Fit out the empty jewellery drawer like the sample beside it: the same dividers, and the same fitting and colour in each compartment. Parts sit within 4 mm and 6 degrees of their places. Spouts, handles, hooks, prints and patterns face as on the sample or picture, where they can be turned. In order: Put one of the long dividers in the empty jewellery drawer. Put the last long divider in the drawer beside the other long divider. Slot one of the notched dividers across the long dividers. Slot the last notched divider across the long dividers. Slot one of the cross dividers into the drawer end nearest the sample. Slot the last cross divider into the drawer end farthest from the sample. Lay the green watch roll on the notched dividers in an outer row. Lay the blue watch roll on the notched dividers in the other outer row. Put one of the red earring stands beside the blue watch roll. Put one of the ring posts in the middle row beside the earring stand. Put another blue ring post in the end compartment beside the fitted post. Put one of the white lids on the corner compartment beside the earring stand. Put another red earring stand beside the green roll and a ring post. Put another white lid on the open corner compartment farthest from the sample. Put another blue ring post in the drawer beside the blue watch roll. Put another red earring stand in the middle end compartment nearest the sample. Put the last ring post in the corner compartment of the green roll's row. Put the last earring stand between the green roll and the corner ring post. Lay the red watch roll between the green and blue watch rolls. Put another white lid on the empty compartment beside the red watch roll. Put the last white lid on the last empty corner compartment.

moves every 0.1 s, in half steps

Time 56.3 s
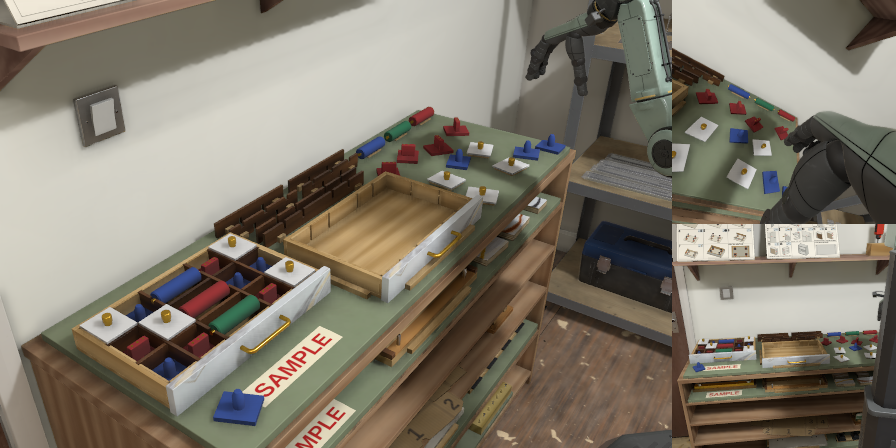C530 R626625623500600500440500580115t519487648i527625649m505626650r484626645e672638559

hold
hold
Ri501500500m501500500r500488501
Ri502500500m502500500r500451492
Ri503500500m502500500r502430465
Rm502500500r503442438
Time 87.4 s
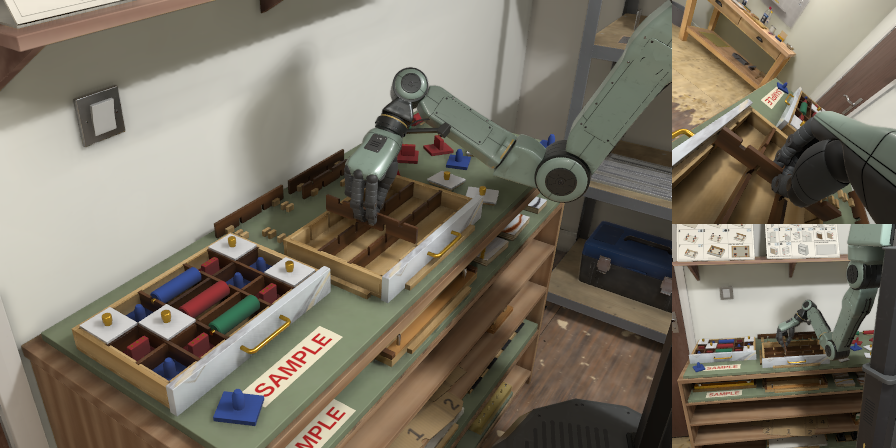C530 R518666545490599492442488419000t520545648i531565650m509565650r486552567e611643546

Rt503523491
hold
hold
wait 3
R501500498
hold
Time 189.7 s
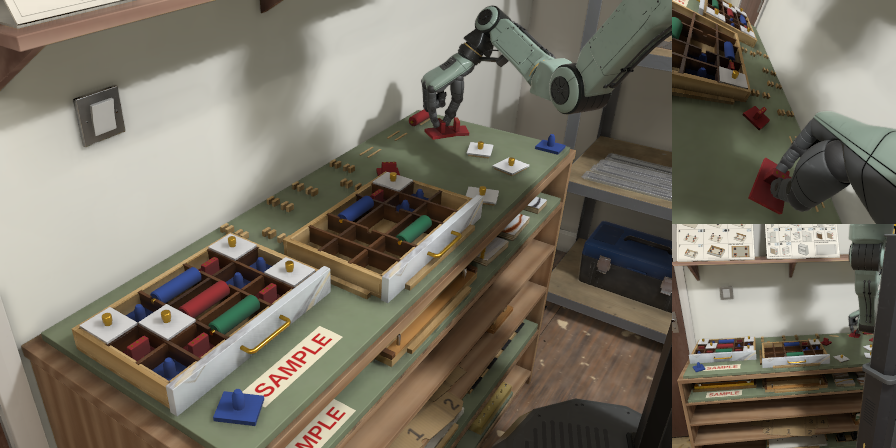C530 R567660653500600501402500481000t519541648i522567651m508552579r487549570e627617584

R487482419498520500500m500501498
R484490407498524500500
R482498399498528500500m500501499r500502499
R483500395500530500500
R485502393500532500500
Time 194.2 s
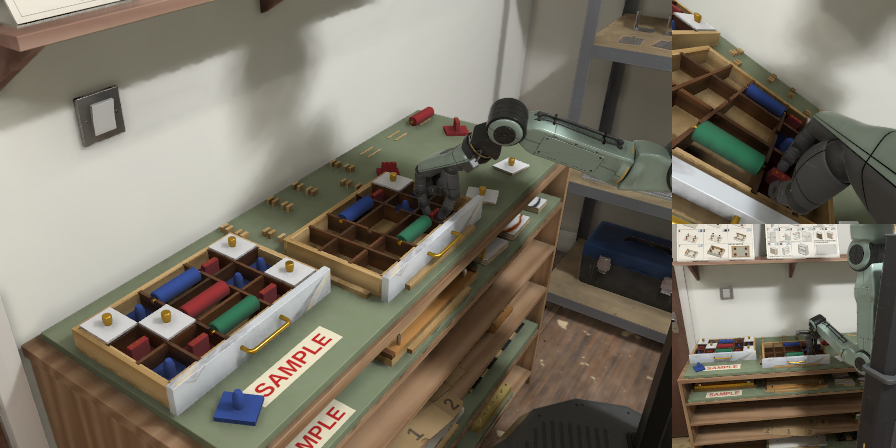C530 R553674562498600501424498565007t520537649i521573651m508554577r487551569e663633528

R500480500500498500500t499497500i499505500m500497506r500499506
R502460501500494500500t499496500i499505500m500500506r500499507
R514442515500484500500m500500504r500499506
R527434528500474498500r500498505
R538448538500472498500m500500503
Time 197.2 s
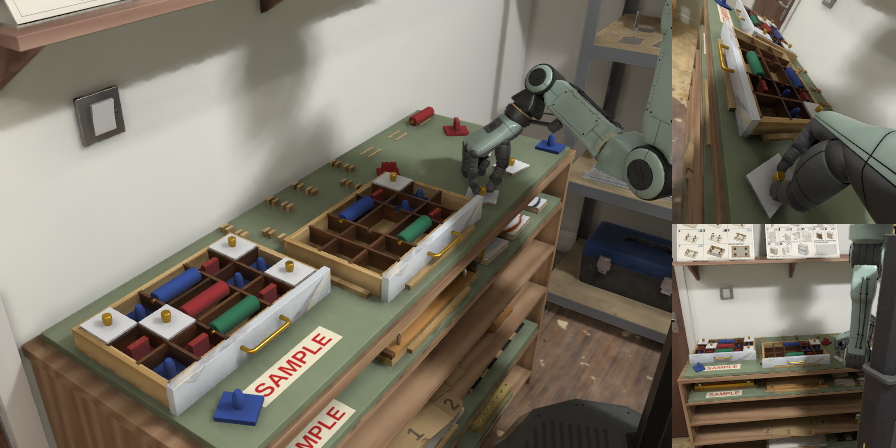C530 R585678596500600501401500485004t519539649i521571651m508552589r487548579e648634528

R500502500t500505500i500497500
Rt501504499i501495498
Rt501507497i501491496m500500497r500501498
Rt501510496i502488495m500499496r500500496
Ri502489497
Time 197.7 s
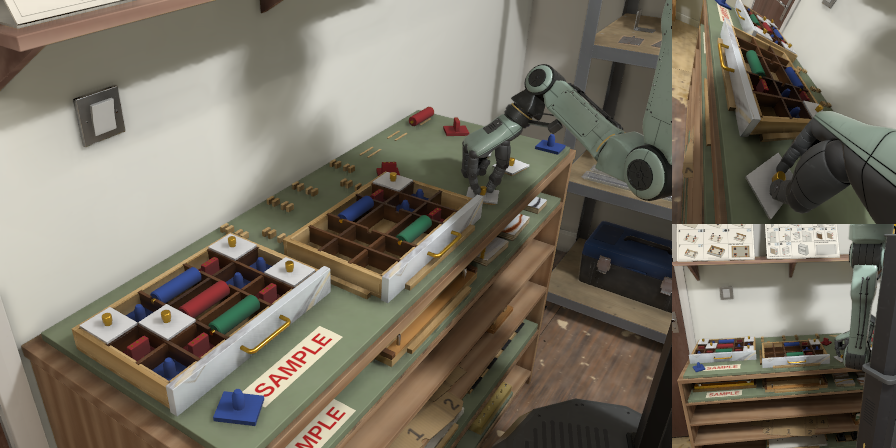C530 R585678597500600501401500485002t519539648i522569650m508552586r487549576e648634528

Rm500500496r500500497
Ri501491497m500500496r500500497
R500486500t501509498m500500496r500500497
R500470500m500500496r500501497
R495450495500506500500t501508498i501492497m500500496r500501497
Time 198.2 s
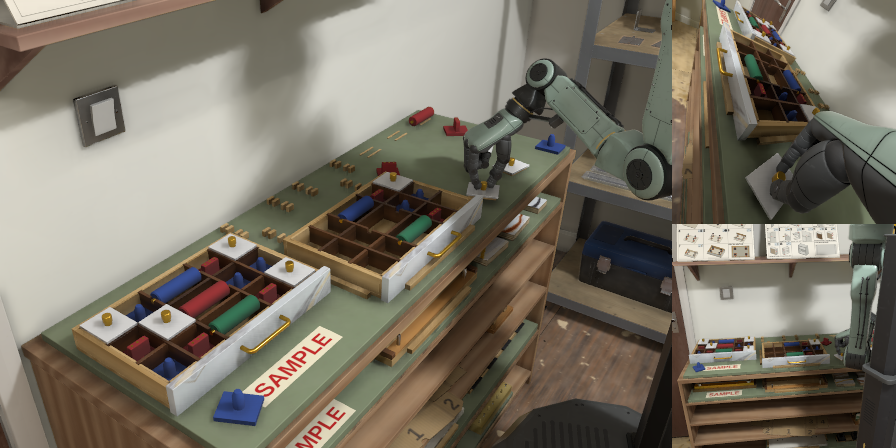C530 R585674596500600501401500486002t519539649i522569650m508552580r487549572e648634528

R487434487500512500500i501492498m500500496r500501497
R470436470500518500500m500501497r500501497
R452448454498522500500i501492498
R441468444498522500500m500502499r500501498
R437486443500522500500m500501499r500501499
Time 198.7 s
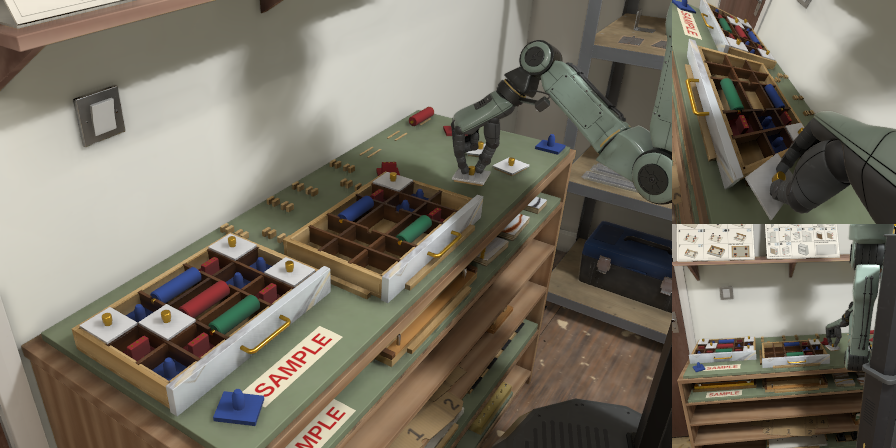C530 R573660586500600500400500505003t519539648i521569651m508554576r487551568e651634525

R439500443500520502500m500501499
R444508448500516502500
R457516459499512502500
R476524479499508502500
R492524492500504502500
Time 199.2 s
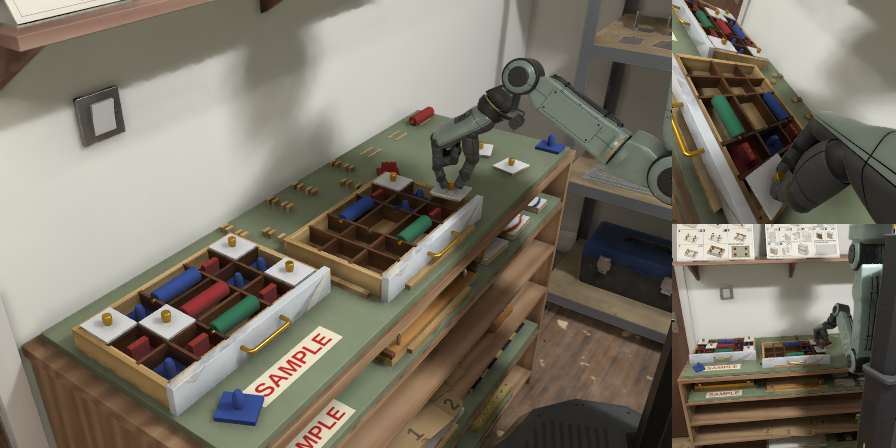C530 R562663575500600500401500517003t519539648i521569651m508554576r487551568e656633524

R498512499
hold
hold
hold
R500504500500506502500
R500508500500510502500
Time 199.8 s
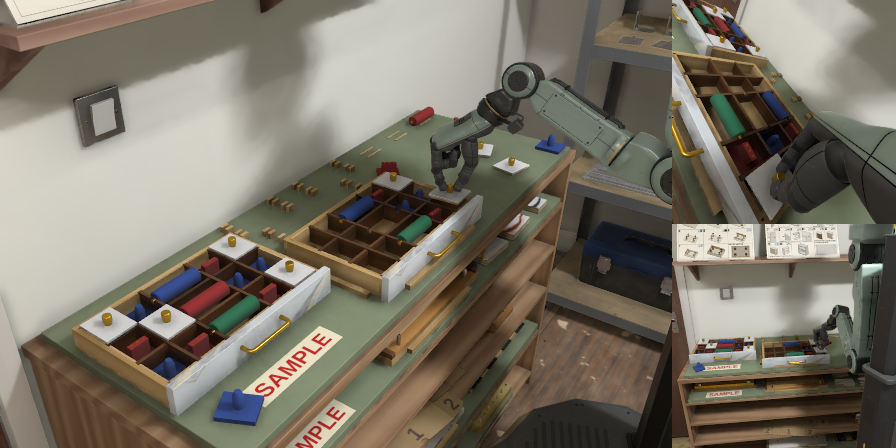C530 R562665575499600501402499519003t519539648i521569651m508554576r487551568e658633523

R500510498500508502500
R500508498
R500508500
R500510502
R500510500
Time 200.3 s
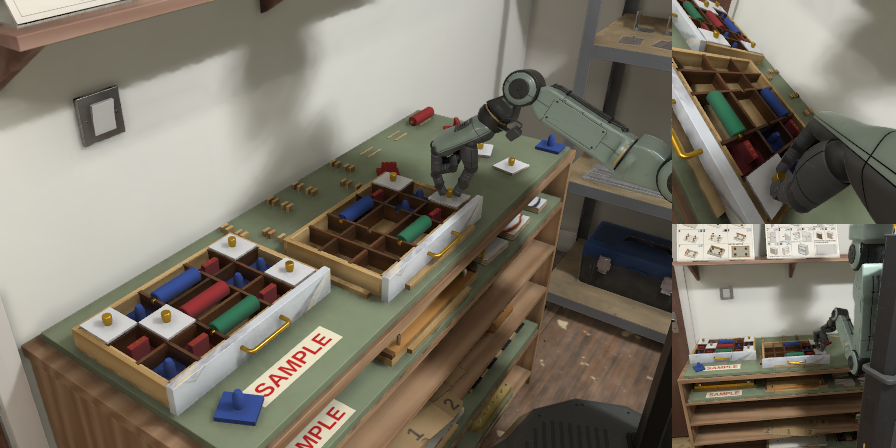C530 R562668575498600501403498522003t519539648i521569651m508554576r487551568e659633521

R500508500t502506498i501494498
Rt500502500i500498500
Rt500499500i500501500
R500500500
Rt500499500i500501500
Rt500499500i500501500
Rt500497500i499503500
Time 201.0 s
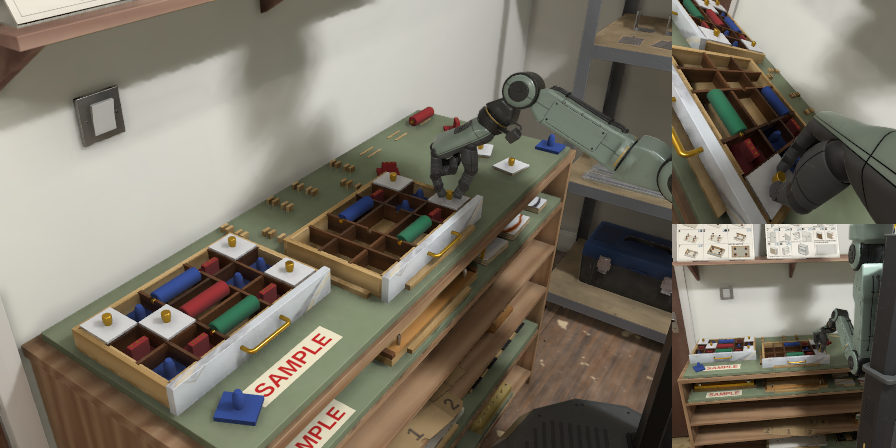C530 R562669575498600501403498522006t519537649i521571651m508554576r487551568e660633521

Rt500497500i499504500
Rt500498500m500500502r500499502
R500496500t501501500m500499506r500499506
R502482501t501498500i500504499m500496507r500497508
R506466507500502500500t500495500i499506499m500500506r500498508
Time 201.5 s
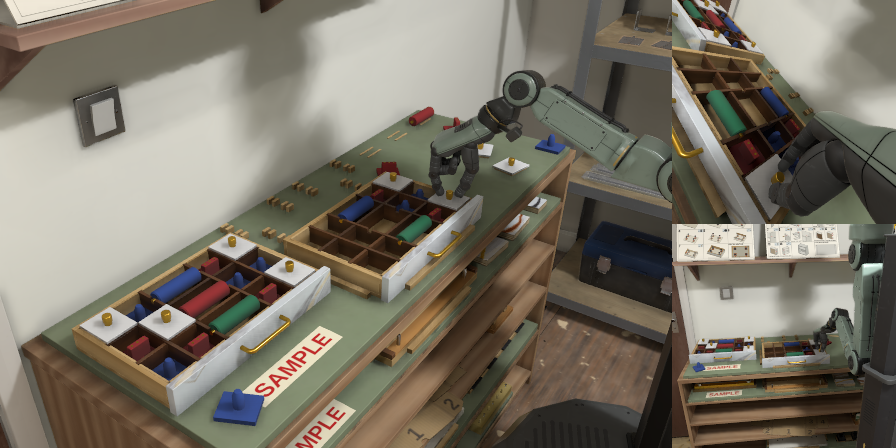C530 R562667575498600501403498522010t519535649i521575651m508552581r487549573e659633521

R525464527500508498500t500496500m499501505r500499506
R545472551500514498500t500499500m499501505
R559486566500518500500i500501500m500499504
R567496572500520500500m500500503r500500501
R570500576500522498500m500500502
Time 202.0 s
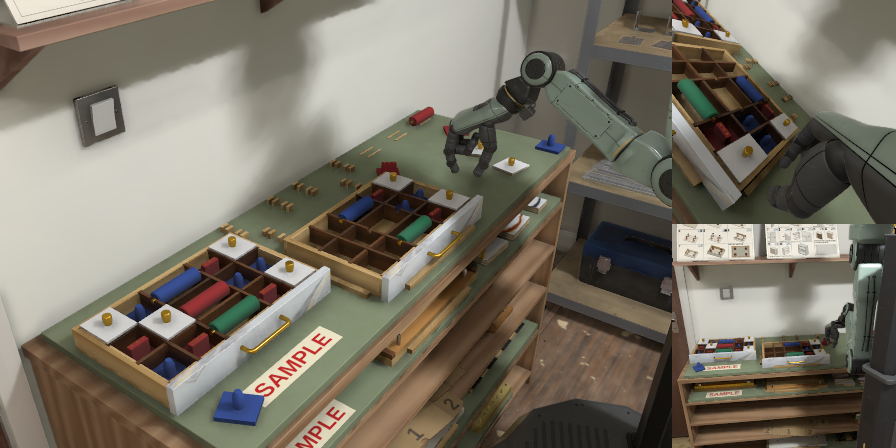C530 R575661589498600501406498535016t519532649i520581650m508552588r487548579e657633519

R570500576500524498500
R568500576501526498500
R568500576501526498500
R570500576501526498500
R570500576501528498500
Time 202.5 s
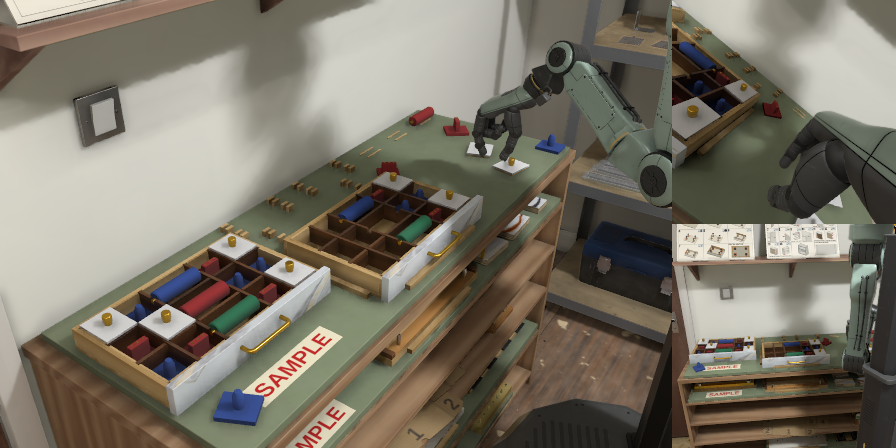C530 R594661610499600500418499557016t519532649i520581650m508552589r487548580e651634521

R570500576501530498500
R570502576501530498500
R568500576501528498500
R568500576500528498500
R570500576500528500500
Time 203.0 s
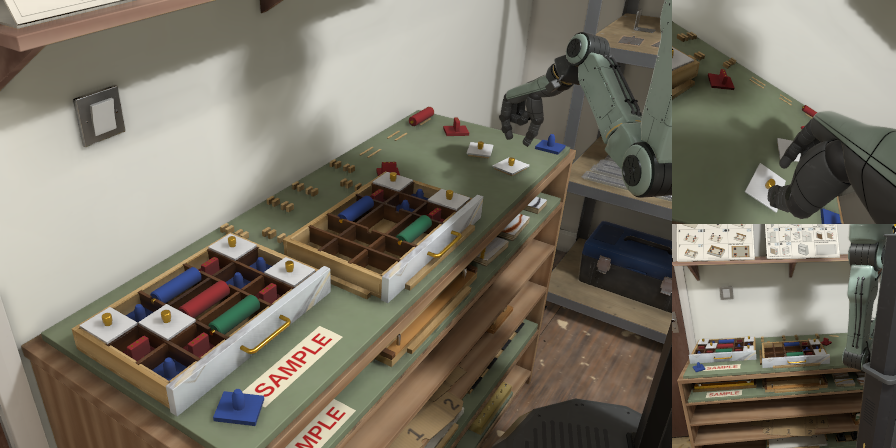C530 R613661631499600500436499577016t519532649i520581650m508552589r487548580e647634531

R570500578502528500500
R568500578501526498500
R568500576501526498500
R570500576501524498500
R567504574500522498500
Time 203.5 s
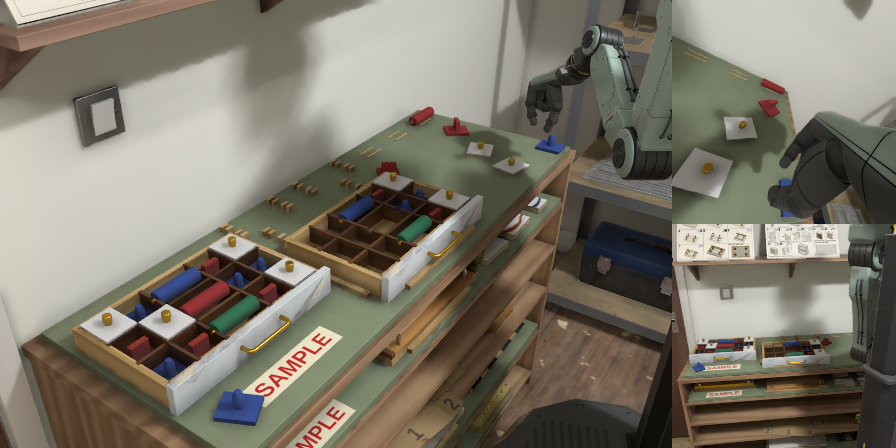C530 R632661652499600500457499590016t519532649i520581650m508552589r487548580e648633546

R562516569500520498500
R554526561502518500500
R536534539502512500500
R517536519501508498500
R504522507
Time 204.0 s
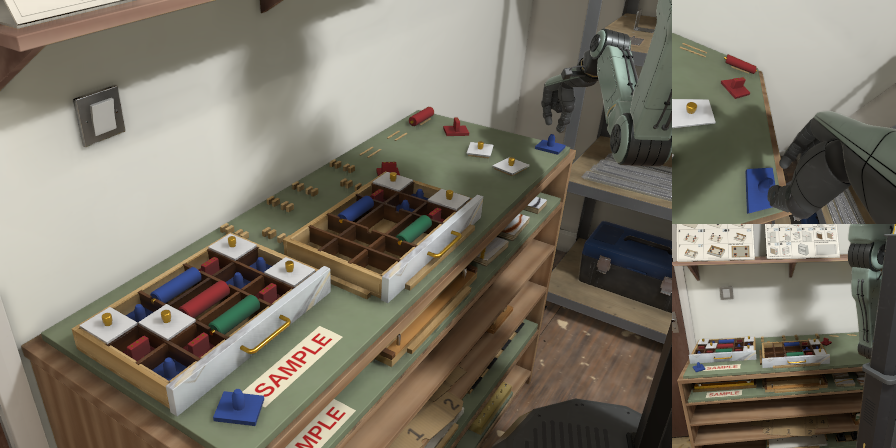C530 R644668665499600500470500595016t519532649i520581650m508552589r487548580e650631555

R500508500
hold
hold
R496506499500504500500
R493514498500506500500
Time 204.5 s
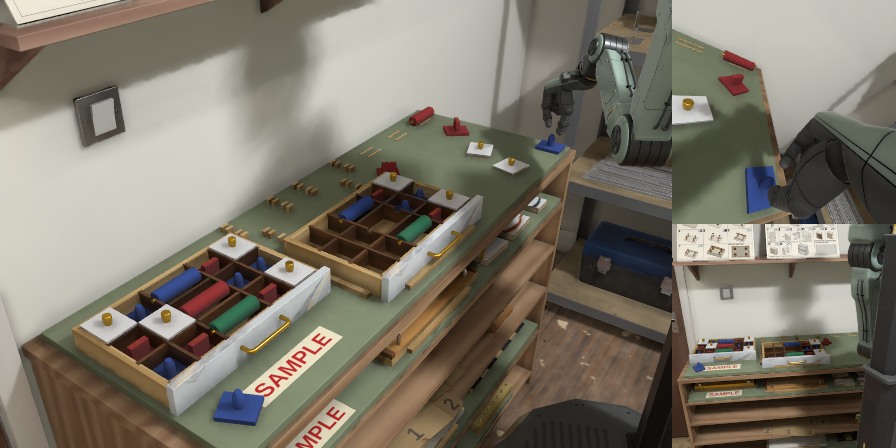C530 R644670665500600500471500596016t519532649i520581650m508552589r487548580e649631554

R495522497
R500528498t500502500i500499500
R502528500t500505500i500495500
R502524500t500505500
R500512500t500505500i500495500
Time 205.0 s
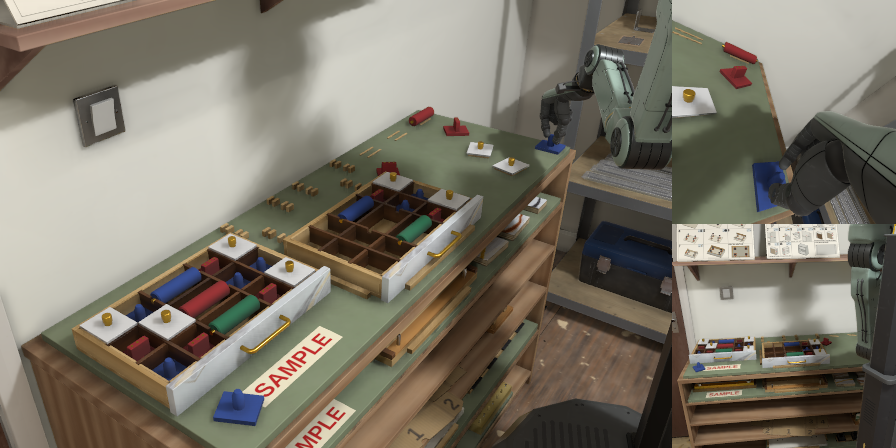C530 R644676665500600500473500596010t519536649i521577650m508552589r487548580e649632552

Rt500504500i501495500
Rt500504500i501495500
Rt500504500i501495500
Rt500502499i500498499
Rt500506498i500495498m500500498r500500498
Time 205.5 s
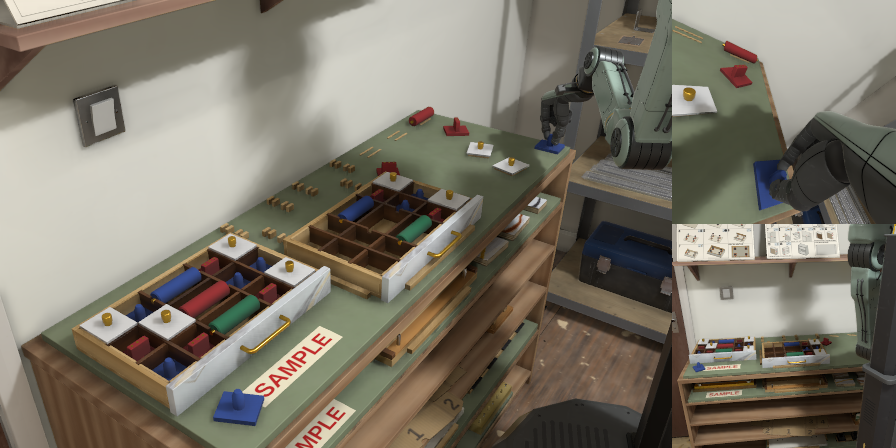C530 R644677665500600500473500596005t520539649i521573651m508552589r487548580e649632552

Rt501509497i501491497m500500496r500500496
Rt501510497
R500496498i501491497m500500496r500500496
R500480498t501508498m500500496r500500497
R497458497i501492498m500500496r500500497
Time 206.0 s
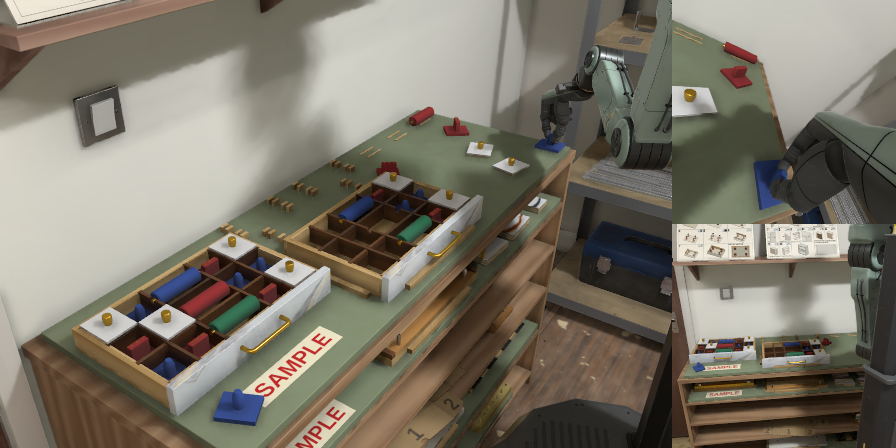C530 R643675665500600500473500596003t520540648i521572650m508553584r487548574e649632552

R483438488t501507498m500500496r500501497
R464428472m500500496r500501497
R442442454r500501497
R426462442i501493498m500500497r500501497
R419480435m500501497
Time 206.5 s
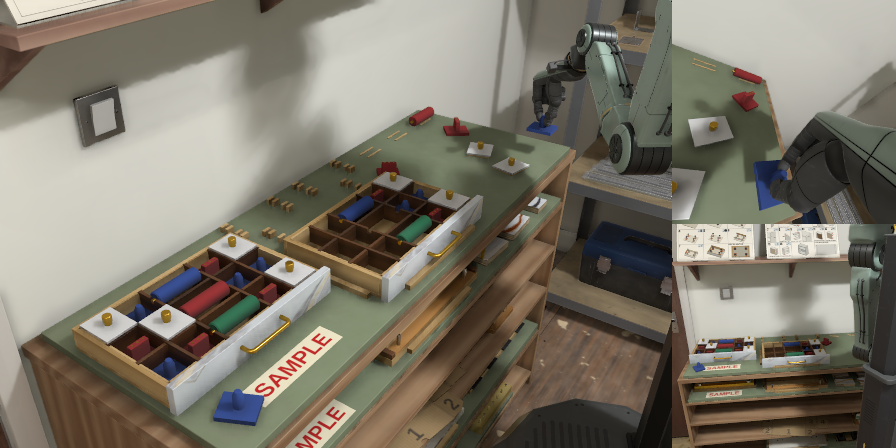C530 R632660655500600501473499596004t520540648i521572650m508553578r487550569e647633547

R414492434r500501498
R414500434
R414502434
R414500432
R416500432
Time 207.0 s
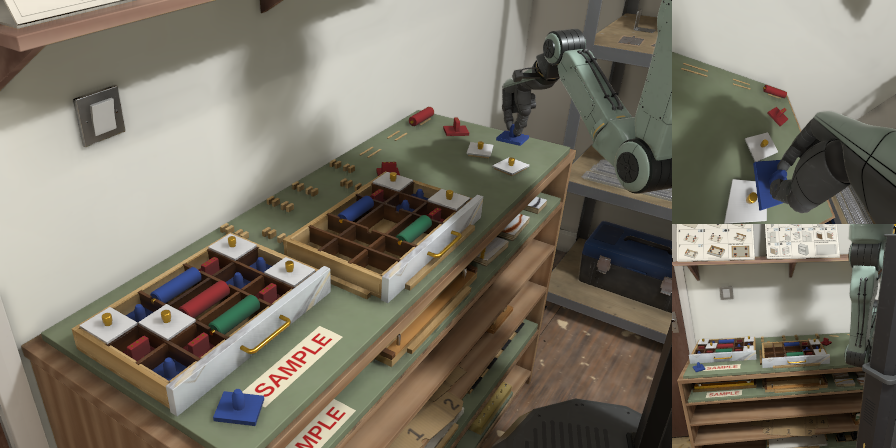C530 R608659637501600501473499596004t520540648i521572650m508554576r487551567e646634533

R416500434
R417500436
R416500434
R416502434
R416502434
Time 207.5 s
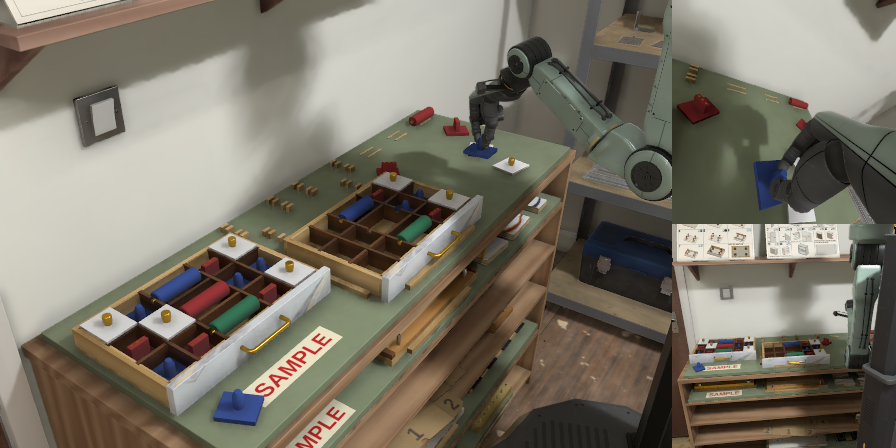C530 R585659618500600501473499596004t520540648i521572650m508554576r487551567e649634529

R416500434
R414500434
R415500436
R417500436
R416500434
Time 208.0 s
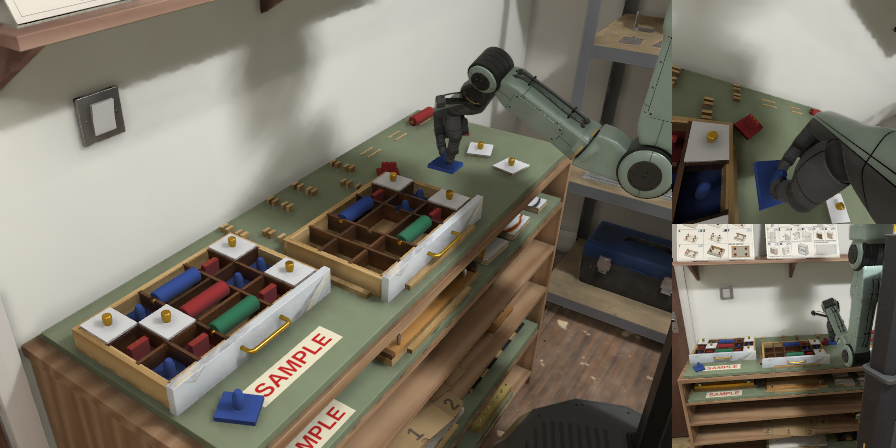C530 R561659600500600501473499596004t520540648i521572650m508554576r487551567e644634533

R414500434
R414500434
R416500434
R416500434
R416498434
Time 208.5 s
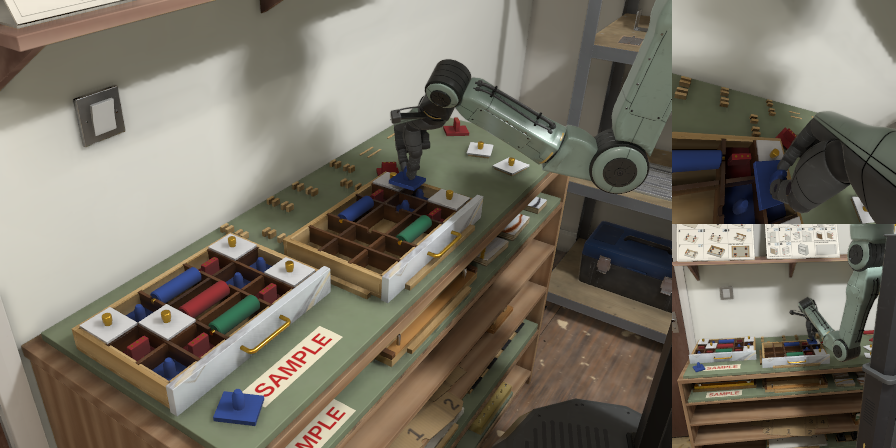C530 R538659581500600501473499596004t520540648i521572650m508554576r487551567e629632535

R416498434
R415500436
R416500434
R416498434
R417500436
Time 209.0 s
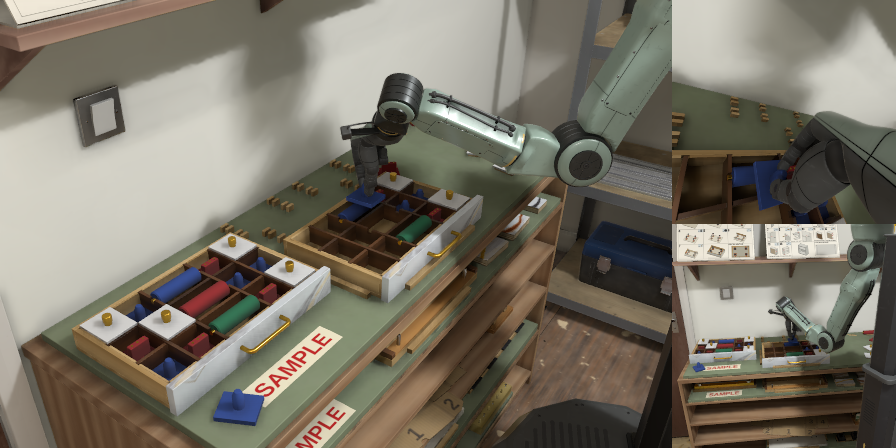C530 R514659562500600501473499596004t520540648i521572650m508554576r487551567e609627532

R422504439
R432508446
R455518466
R480526484
R495518495
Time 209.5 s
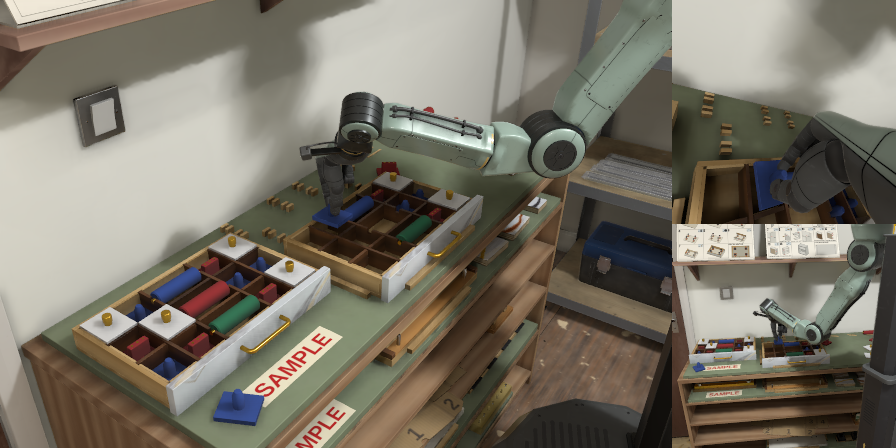C530 R499663550501600501473499596004t520540648i521572650m508554576r487551567e596620527

R500506500
hold
hold
R500502500500502502500
R502504501500504502500
